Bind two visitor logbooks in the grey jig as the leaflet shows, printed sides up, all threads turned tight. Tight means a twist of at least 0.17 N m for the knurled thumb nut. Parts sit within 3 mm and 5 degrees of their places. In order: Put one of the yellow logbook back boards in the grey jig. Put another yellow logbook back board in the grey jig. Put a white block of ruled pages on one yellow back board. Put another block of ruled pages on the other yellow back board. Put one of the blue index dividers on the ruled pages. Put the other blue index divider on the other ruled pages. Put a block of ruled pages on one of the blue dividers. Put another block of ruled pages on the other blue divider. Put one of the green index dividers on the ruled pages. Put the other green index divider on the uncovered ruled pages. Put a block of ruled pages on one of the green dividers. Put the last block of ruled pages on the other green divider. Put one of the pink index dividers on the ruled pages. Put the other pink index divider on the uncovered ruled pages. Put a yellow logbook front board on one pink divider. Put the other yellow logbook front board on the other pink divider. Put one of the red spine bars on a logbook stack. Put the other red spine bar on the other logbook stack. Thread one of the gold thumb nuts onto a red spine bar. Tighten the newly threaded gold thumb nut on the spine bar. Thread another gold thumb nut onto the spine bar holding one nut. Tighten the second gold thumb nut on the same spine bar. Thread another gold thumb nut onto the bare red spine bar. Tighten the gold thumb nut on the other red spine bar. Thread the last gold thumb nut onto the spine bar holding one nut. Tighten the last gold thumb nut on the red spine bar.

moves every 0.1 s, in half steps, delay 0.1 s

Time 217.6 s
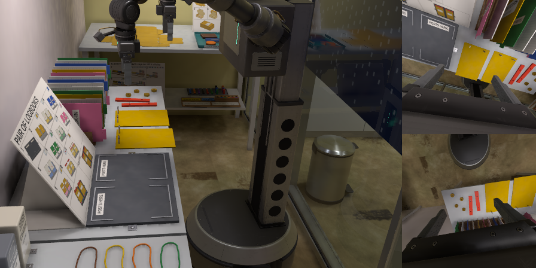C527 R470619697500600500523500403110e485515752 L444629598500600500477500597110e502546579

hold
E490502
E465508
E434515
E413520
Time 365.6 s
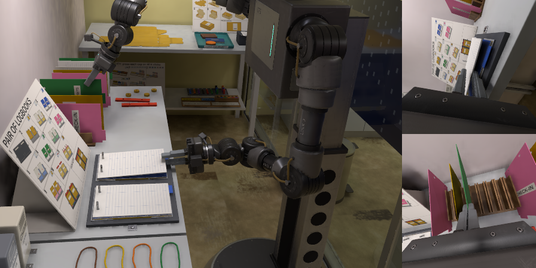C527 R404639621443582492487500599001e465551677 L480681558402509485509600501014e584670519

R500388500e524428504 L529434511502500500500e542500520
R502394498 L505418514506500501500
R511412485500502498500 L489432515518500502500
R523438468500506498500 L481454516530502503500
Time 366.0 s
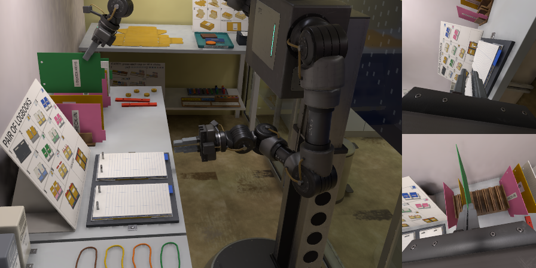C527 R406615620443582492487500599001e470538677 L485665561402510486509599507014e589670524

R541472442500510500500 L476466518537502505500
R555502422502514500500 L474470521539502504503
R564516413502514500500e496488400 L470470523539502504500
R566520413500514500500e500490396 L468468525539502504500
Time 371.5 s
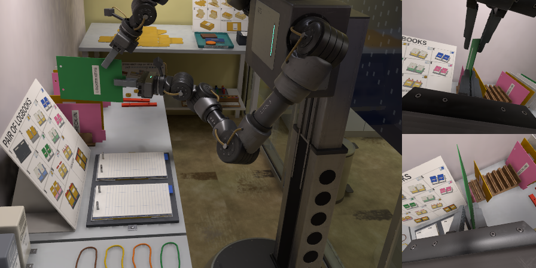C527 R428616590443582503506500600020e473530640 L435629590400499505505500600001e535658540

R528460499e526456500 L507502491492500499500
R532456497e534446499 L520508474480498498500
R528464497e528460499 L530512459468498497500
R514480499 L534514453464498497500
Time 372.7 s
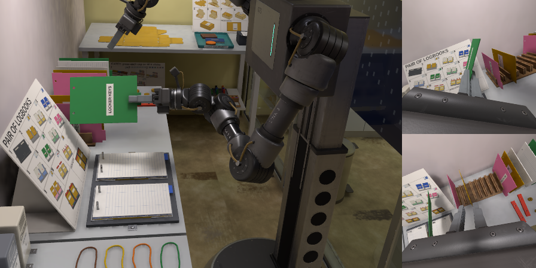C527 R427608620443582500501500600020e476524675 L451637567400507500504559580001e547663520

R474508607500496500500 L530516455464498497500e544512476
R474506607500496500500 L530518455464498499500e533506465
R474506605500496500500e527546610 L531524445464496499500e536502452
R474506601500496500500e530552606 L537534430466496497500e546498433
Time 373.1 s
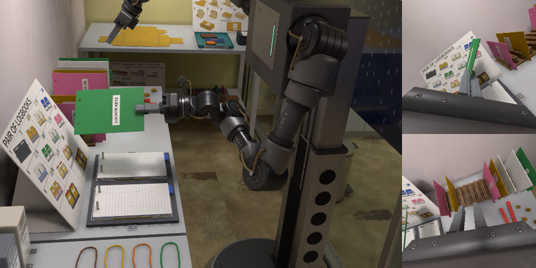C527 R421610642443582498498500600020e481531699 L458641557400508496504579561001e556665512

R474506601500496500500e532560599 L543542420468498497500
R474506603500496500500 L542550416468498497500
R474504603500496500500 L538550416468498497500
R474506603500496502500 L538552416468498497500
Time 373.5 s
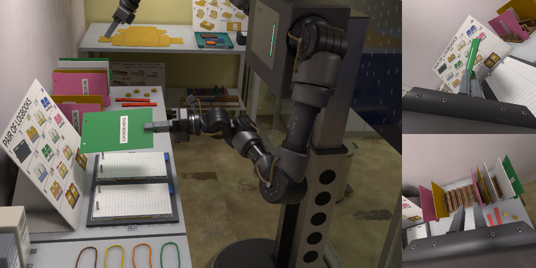C527 R415611664443582496494501600020e489543718 L467650540401509492505591540001e568662494

R472506605500496502500 L538554414466498497500
R474506603500496500500 L540554416468498497500e547464425
R474506605500496500500e532540543 L538554418468498497500e542462432
R474506603500496500500 L537552420468498497500e539464444
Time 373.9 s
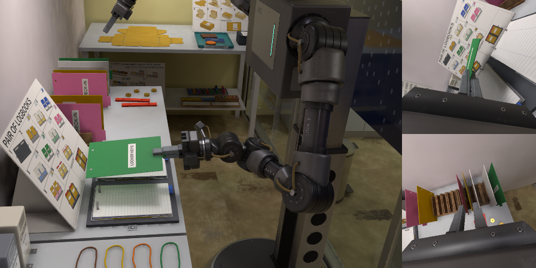C527 R409613687443582494491501600020e497551729 L475661522401509489507598517001e578654477

R475512599502496500500 L528548435474498499500e533472463
R476518589502496502500 L517542464486498499500e519488484
R479528576500496502500 L507532485
R484544566
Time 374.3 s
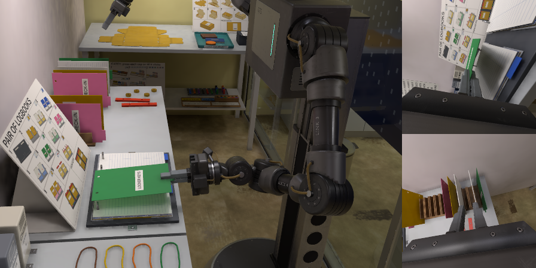C527 R404616706443582493488500599020e501556733 L480671511401508487508600501001e583651472

R487562551 L500504500500500500500
R493580531
R497594514 L500500500
R498602504
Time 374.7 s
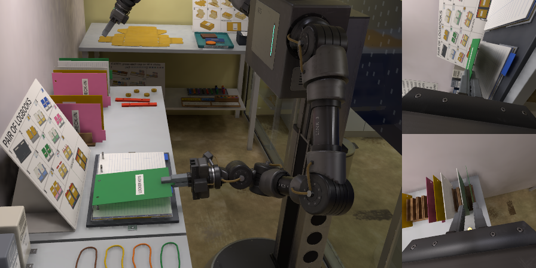C527 R401630716443582492487500599020e500564734 L480672511401508486508600501001e583651472

R500588500
R502546498
hold
hold
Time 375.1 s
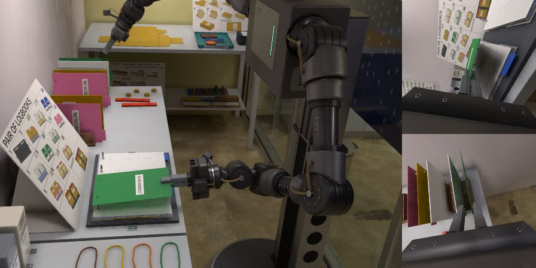C527 R401645716443582493487500599020e499568734 L480672511401508486508600501001e583651473

R502498498
hold
hold
hold
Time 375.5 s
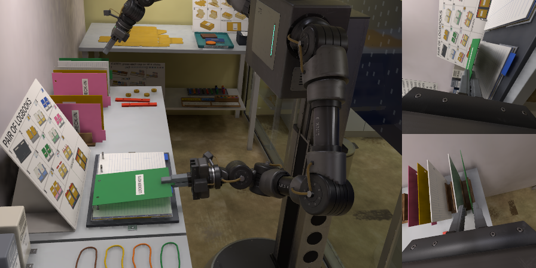C527 R402645716443582493487500599020e499568734 L480672511401508486508600501001e583651473

hold
hold
hold
hold
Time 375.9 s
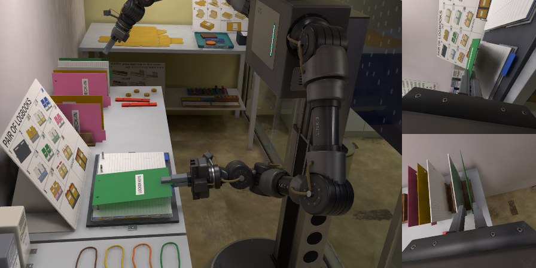C527 R402645716443582493487500599020e499568734 L480672511401508486508600501001e583651473

hold
L500500498
hold
hold
hold
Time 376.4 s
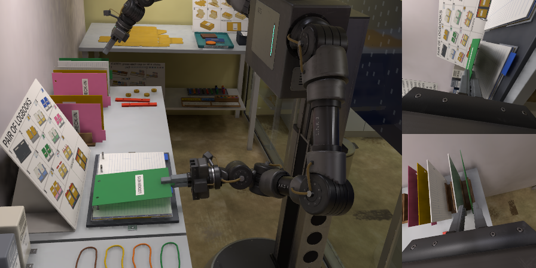C527 R402645716443582493487500599020e499568734 L480672510401508486508600501001e583651472

R484520498500498500500 L500506500
R470540497 L498512498500500498500
R467548495 L498516498
R469544495 L498512498
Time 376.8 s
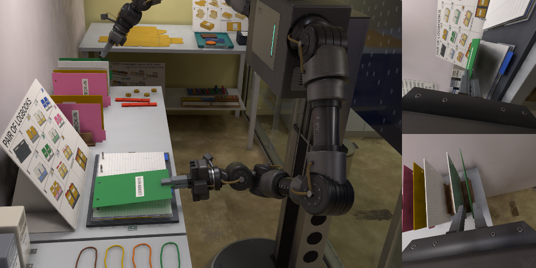C527 R397651715443582492486500599020e494571730 L480674510401509486509600501001e583651473

R478532496 L500508500
R486522497 L500506500
R492510499 L502508500
R498504498502500500480 L504510500
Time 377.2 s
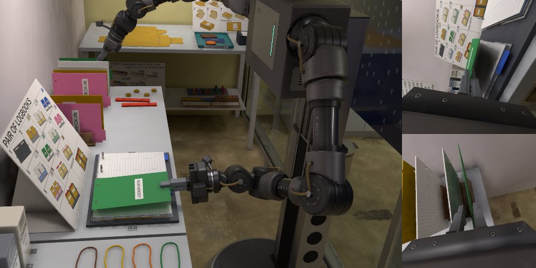C527 R393657715443582492486500599020e489574726 L480676510401509486509600501001e583651473

L502512500
L500514498
R500500502 L500510500
L500506502
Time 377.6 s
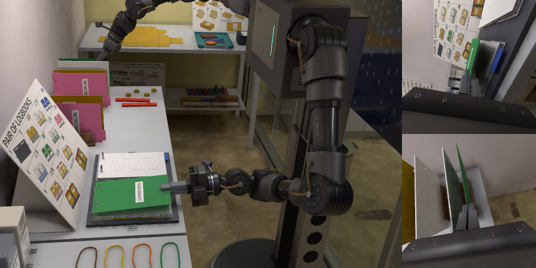C527 R393657715443582493487500599001e489574726 L480678510401508487508600501001e583652474

L498508502
L498510500
L500508498500500496500
L502504498
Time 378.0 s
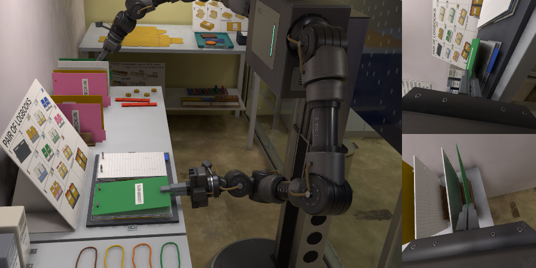C527 R393657715443582493487499599001e489574726 L480680510401510486510600501001e583652475

L502502500
L500500500
hold
L500500500
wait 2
R500482500 L500500500500500500513
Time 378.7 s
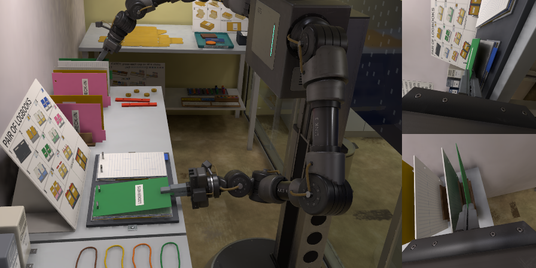C527 R393657715443582493487499599001e489574726 L480680510401510486510599501001e583652475

R500458500 L504500502
R500426500 L530500503
R502404498 L557496507
R502392498 L563480508
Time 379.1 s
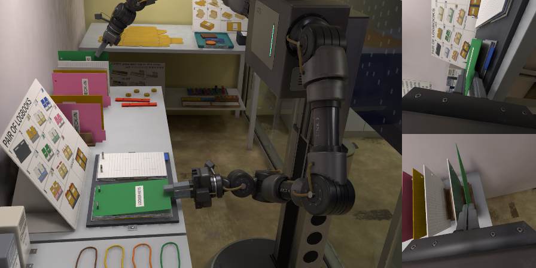C527 R393640715443582493487500599001e492568728 L487680511401510486510599501014e587652474

R502390500 L553460509
R498392500 L530438515502500500500e532492497
R498396498 L506424524506500501500e519502506
R503408486 L489432535518500502500
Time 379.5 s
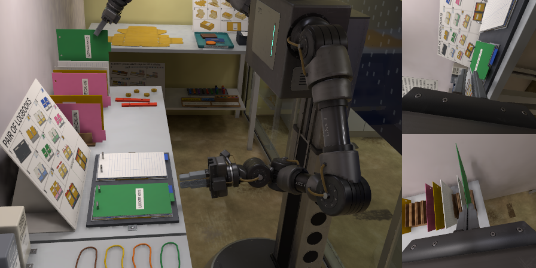C527 R393620715443582493486500599001e494558728 L493668514401511487510599503014e594651474

R509426467 L478452544530502503500
R516458436500502500500 L469464555537502505500
R524486411500504500500 L464468562539502504503
R526502399500504498500e491486487 L462470564539502504500
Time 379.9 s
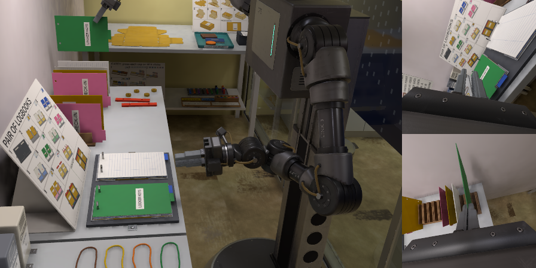C527 R396610703443582493488500599001e494553727 L487659526401511490508596527014e589657482

R528506399500504498500e484482479 L462470564539502504500
R528506397500504500500e480484476 L464470566538502502500
R528504397498504500500e473484468 L464470564536502503500
R530506395498504500500 L464470564537502505500
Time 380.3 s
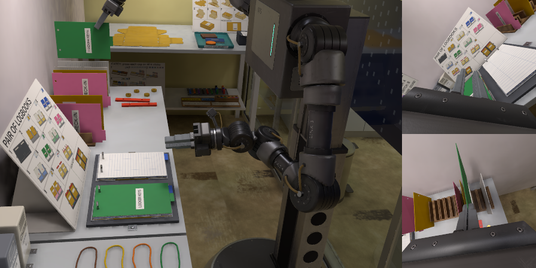C527 R402611681443582495491500600001e490550722 L479653539401511495506585553017e580663494

R530506395500504500500 L462470566539502504500
R528506395500504500500 L462470566538502502500e450518563
R528506395500504498500 L464470564536502503503e448512561
R530506395500504498500 L464470564539502504500
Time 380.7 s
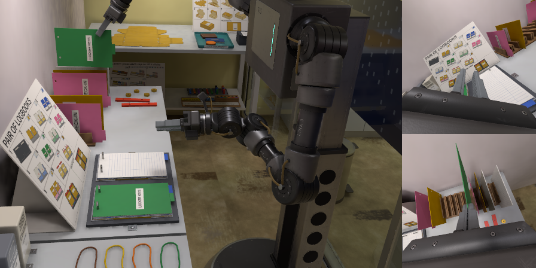C527 R409612659443582497495500600001e481546710 L471647553400509498505567574017e569667508

R530504395500504500500 L464470564539502504500
R530504397500504500500e464472413 L464468564536502503500
R530504397500504500500 L464468564536502503500
R528504397500504500500e472468398 L464468564539502504500
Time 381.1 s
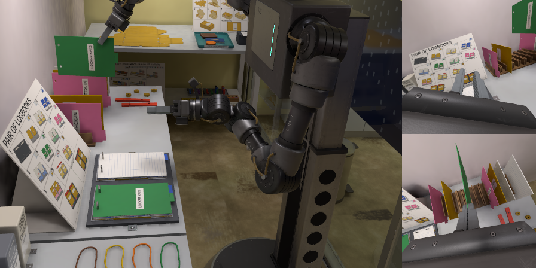C527 R415613636443582499498500600001e473540692 L463640567400506501504544590020e560668522

R530504395500504500500e479464389 L464470564539502504500
R530504395500504500500e485466387 L464470562536502503500
R529504403500504498500e495466390 L468472559534502503500
R516502440e503474429 L480480538522502502500e462486520
